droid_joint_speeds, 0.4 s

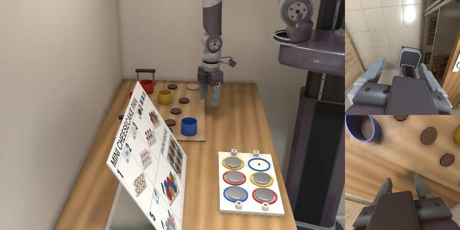R joints 78 30 45 107 -18 -2 -21, 117 -447 938, 1 1 -100, -63 -78 -1, 61. L joints 4 26 18 103 0 34 -4, 441 212 1093, 0 0 -100, 0 -100 0, 94. Torso joints 865. Base. Camera 1437 -150 1594, -84 -28 -47, -32 95 0

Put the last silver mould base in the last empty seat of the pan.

[0.75, 1.13, -1.85, 0.74, -0.45, -0.03, -0.34, 0.35, 0.00, 0.00, 0.00, 0.00, 0.00, 0.00, 0.00, 0.00, 0.000, 0.000, 0.000, 0.000]
